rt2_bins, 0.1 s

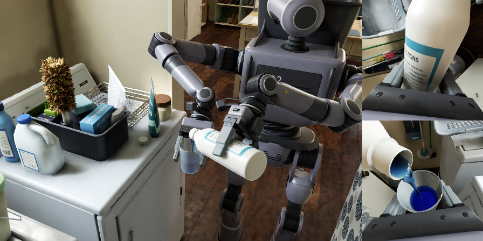R 578 -196 172, 83 9 -55, 11 -99 1, 68. L 658 -65 278, 78 -14 -60, -48 47 -74, 70. Camera 1235 62 738, -78 -34 -52, -41 91 1

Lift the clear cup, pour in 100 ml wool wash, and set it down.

0 128 128 128 128 128 128 85 129 129 123 122 132 128 76
